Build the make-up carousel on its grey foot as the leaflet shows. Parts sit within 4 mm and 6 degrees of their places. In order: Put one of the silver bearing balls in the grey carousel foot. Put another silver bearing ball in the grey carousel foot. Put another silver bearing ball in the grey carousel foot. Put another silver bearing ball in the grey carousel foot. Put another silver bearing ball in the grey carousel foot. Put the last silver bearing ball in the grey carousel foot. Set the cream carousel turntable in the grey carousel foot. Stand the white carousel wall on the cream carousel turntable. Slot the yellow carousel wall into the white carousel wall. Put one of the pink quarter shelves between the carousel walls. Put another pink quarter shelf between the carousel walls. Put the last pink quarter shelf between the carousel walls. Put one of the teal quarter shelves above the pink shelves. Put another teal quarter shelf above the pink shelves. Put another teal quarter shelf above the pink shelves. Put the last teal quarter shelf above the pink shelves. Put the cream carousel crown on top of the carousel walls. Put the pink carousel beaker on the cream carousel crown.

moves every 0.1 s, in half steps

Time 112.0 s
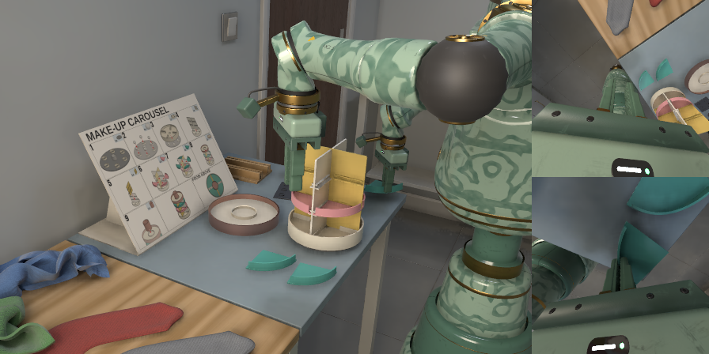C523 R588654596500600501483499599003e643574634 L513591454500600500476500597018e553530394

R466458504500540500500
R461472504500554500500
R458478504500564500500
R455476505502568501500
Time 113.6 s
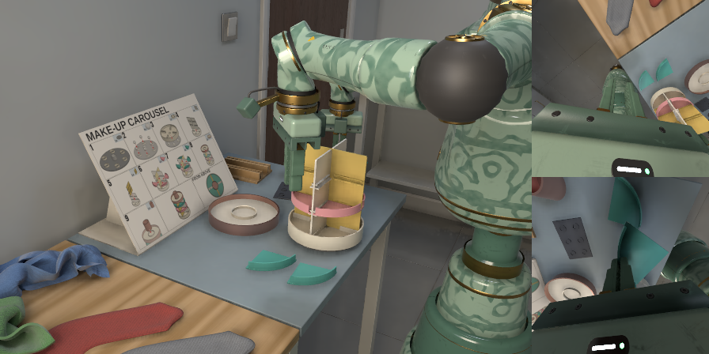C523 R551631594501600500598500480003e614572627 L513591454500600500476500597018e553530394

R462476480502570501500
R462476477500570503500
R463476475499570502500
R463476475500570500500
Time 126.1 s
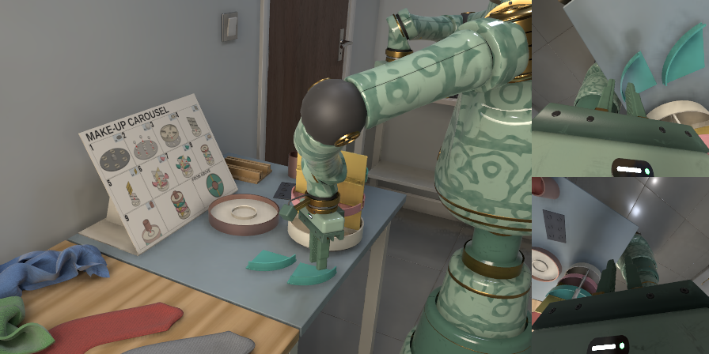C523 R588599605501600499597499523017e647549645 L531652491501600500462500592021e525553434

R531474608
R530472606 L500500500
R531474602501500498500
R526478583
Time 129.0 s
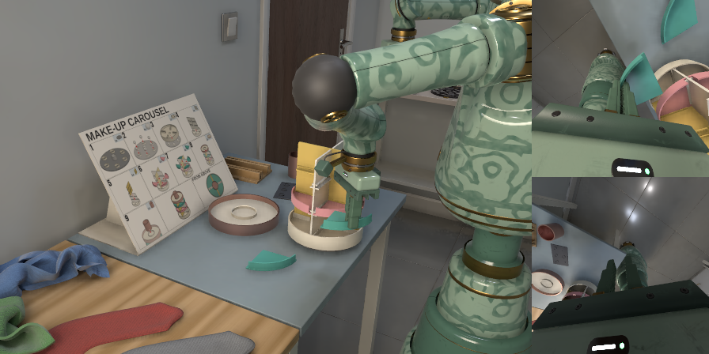C523 R597591636501600500597499523017e668535645 L548629499500600500470500595004e521544439

L511442581498510499500
L499468577
L492490563
L494498536
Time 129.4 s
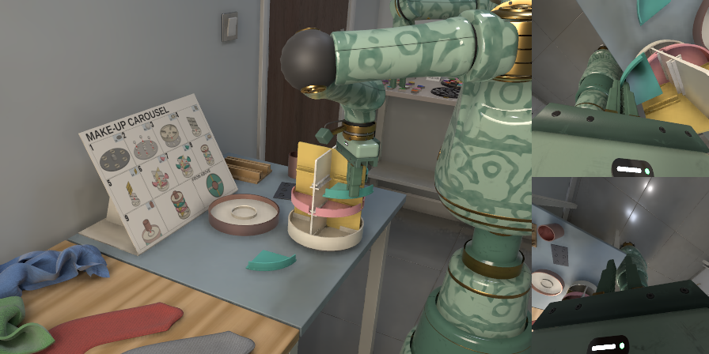C523 R597591636501600500597499523017e668536645 L549621515501600499474501597004e518539456

hold
L500500500
R501498498
L499500502
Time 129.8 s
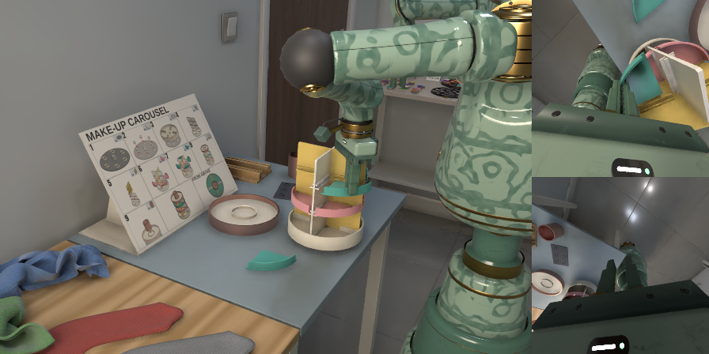C523 R597591636501600500597499523017e668535645 L549621517500600499474501597004e518539457

L494498511502500501500
L489496520
L491498521502500501500
L495500519
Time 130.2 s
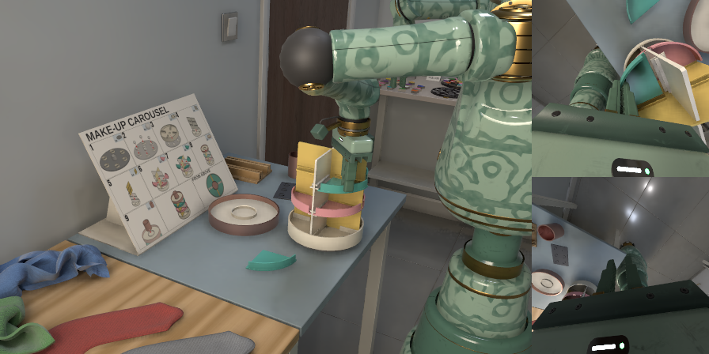C523 R597591636501600500597499523017e668535645 L547621520500600500474500597004e518539459

L496500515
L497500513
L496502515
L496502515
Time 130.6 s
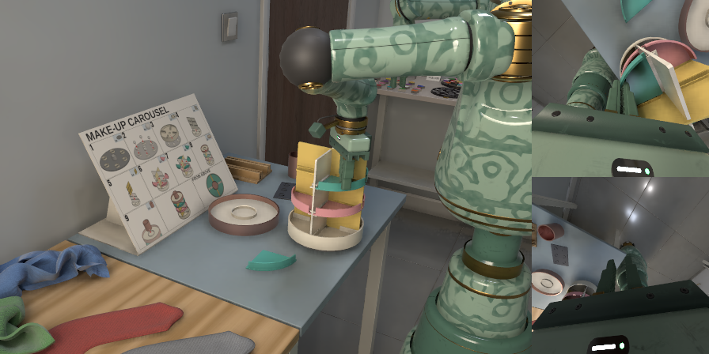C523 R597591636501600500597499523017e668535645 L547621524500600500474500597004e518539462

L498500509
hold
hold
hold
hold
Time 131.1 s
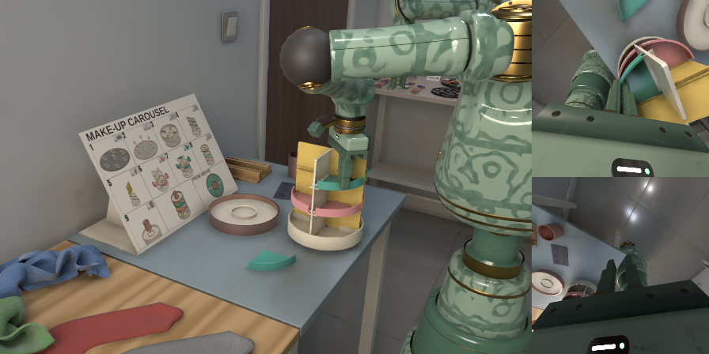C523 R597591636501600500597499523017e668535644 L546621525500600500474499597004e518539463

L501500498500500500514
hold
hold
hold
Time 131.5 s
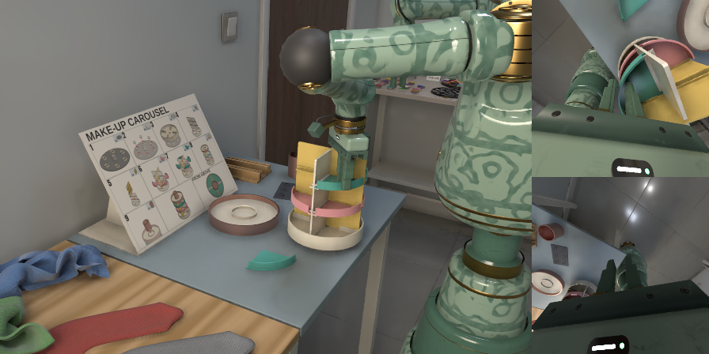C523 R597591636501600500597499523017e668535645 L546622525500600500474499597018e518539463

L501486498
L501462496
L504454480
L513466452
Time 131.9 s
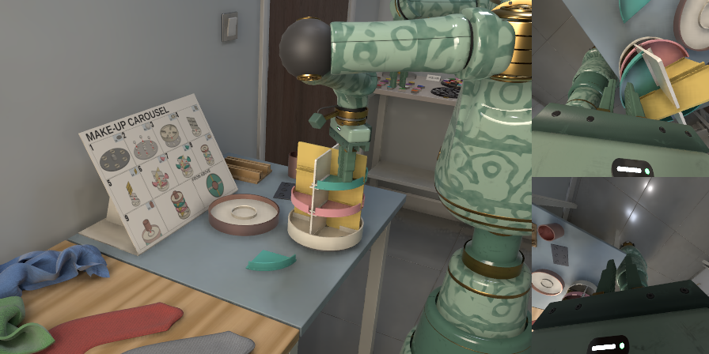C523 R597591636501600500597499523017e668535644 L547615523500600501474499597018e518535461

L507490434500500500503
L486518432500498500500
L465544438
L449562446500496500500
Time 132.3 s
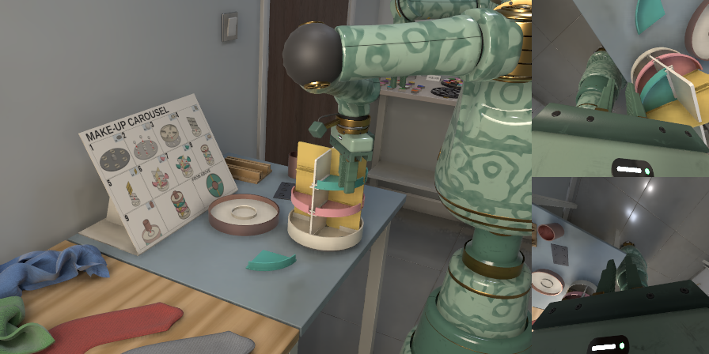C523 R597591636501600500597499523017e668535645 L544618509500600501473499596021e519537446

L437570457
L431574467500498500500
L427576479500498500500
L425576491500496500500
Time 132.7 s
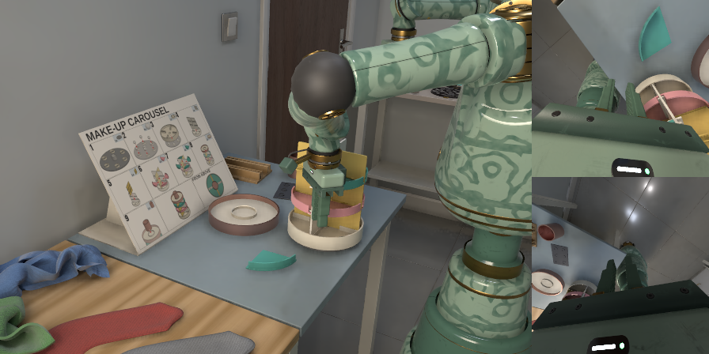C523 R597591636501600500597499523017e668535645 L529634502500600501471500596021e522545438

L423572502
L422570511500498503500
L432560514500496503500
L449546512
